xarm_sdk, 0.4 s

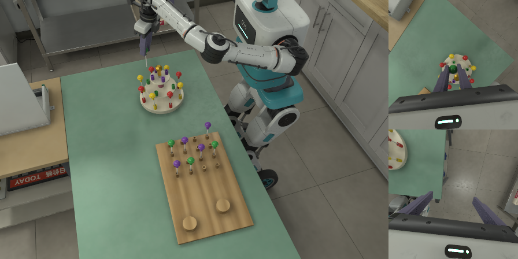R 370 -421 231, 0 0 -100, 0 -100 0, 128. L 556 -72 271, 17 -12 -98, -65 -76 -2, 25. Base. Camera 676 1048 1148, -18 -59 -79, -96 29 0
right.set_servo_cartesian([370.0, -420.7, 231.3, 180.0, 0.0, 0.0])
right.set_gripper_position(850)
left.set_servo_cartesian([555.9, -72.0, 271.3, -178.8, -11.8, -40.8])
left.set_gripper_position(166)
base.move(0.0, 0.0, 0.0)

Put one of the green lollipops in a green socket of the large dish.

right.set_servo_cartesian([370.1, -420.2, 231.8, 180.0, 0.0, 0.0])
left.set_servo_cartesian([560.1, -78.1, 202.3, -178.6, -12.3, -41.3])
left.set_gripper_position(128)
